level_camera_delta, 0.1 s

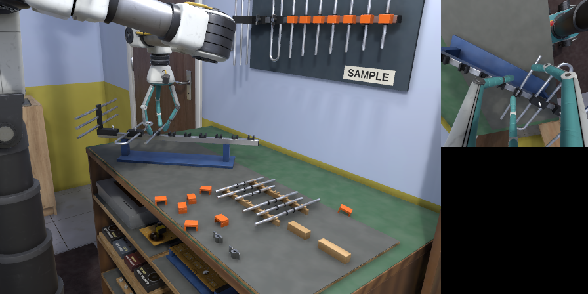R -185 316 1141, 0 100 0, -99 0 16, 62, tips 0 -8 200, 47 23 200, -47 23 200. Base. Camera 453, 1 32 95, 100 -2 0

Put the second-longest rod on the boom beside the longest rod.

R501499499500500500499t500501500i500500500m501500500 B500500500
